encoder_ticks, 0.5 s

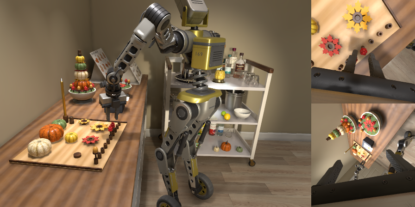R joints 87 26 -57 53 -65 96 -134, 557 -97 395, -12 75 -65, -26 -65 -71, 110. L joints 53 134 -113 111 122 -29 -66, 58 555 105, 19 -5 -98, -25 -97 0, 29. Torso joints 438. Base. Camera -742 1089 520, 66 -67 -34, -71 -71 4
3034,2339,1400,2648,1313,3136,529,110,2648,3568,761,3307,3435,1714,1298,29,438,0,0,2048

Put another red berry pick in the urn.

3034,2339,1400,2648,1313,3136,528,110,2676,3501,690,3276,3419,1777,1310,29,438,0,0,2048
